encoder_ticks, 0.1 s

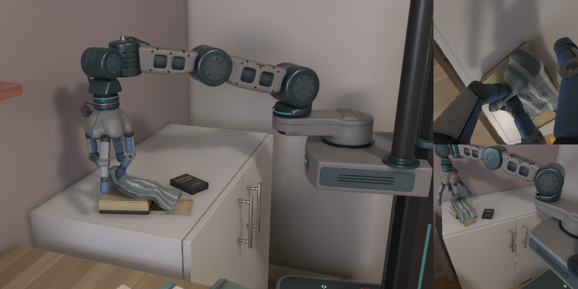R joints -9 -24 67 25 -35 89 -123, 634 359 92, -1 0 -100, -98 -21 1, 0, tips 0 -8 159, 98 0 155, 0 11 158, -97 0 156. Torso joints 541. Camera 196 1298 506, 18 -93 -33, -98 -19 -1
1940,1770,2806,2329,1644,3063,650,0,0,-8,159,98,0,155,0,11,158,-97,0,156,541

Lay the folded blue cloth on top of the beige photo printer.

1910,1808,2867,2257,1664,3068,623,0,0,7,150,98,0,155,0,-11,146,-97,0,156,541
